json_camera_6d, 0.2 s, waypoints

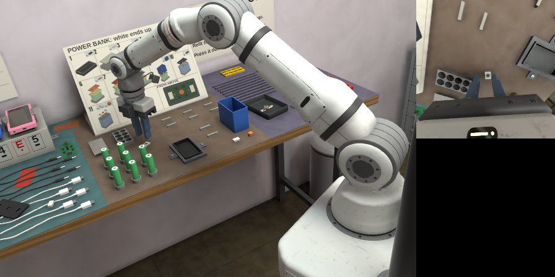R -197 -17 1218, 13 84 53, 81 23 -55, 26. Base. Camera 648, -12 -84 -53
{"arm": {"position": [-0.197, -0.017, 1.218], "rotation": [0.577, -0.501, 0.645, 0.807, 0.225, -0.546], "gripper": 0.026}, "base": [0.000, 0.000, 0.000]}

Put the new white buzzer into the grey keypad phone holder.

{"arm": {"position": [-0.197, -0.014, 1.220], "rotation": [0.577, -0.501, 0.645, 0.807, 0.228, -0.544], "gripper": 0.026}, "base": [0.000, 0.000, 0.000]}
